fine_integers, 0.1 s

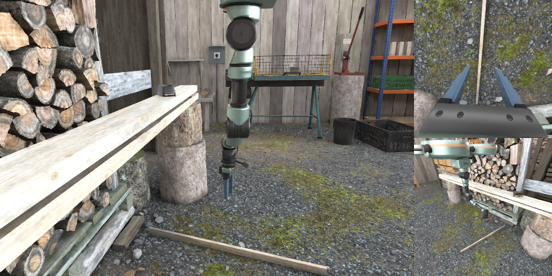R 109 -295 319, 0 1 -100, 29 96 1, 60. Camera 61 987 919, 11 -96 -25, -99 -11 -2
10855,-29544,31931,4527,31055,87,6000

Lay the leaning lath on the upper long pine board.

10849,-29542,30136,4532,31054,81,6000
